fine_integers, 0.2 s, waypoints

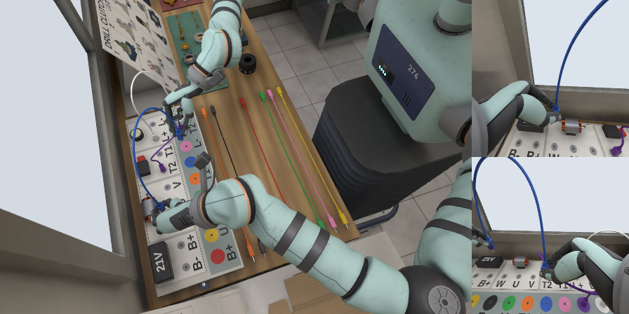R 620 -50 184, 23 65 -73, 94 -33 0, 1, tips 13 31 104, 14 50 106, 5 38 53. L 694 113 185, 30 -62 -72, -90 -44 0, 1, tips 13 -30 105, 14 -49 106, 5 -38 53. Base. Camera 589 328 746, -11 -44 -89, -95 30 -3
62001,-4986,18383,-21076,-14908,-8319,57,1277,3066,10445,1394,4961,10641,537,3804,5318,69376,11283,18455,22036,-13790,8849,70,1313,-3004,10469,1427,-4913,10643,516,-3755,5298,0,0,0

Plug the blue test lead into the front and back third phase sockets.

61906,-5063,13552,-20940,-14825,-8513,0,1377,3766,10245,1494,3961,10341,536,3807,5309,69297,11281,13720,21969,-13612,9064,0,1513,-3804,10269,1427,-4113,10443,512,-3729,5308,12,57,-4
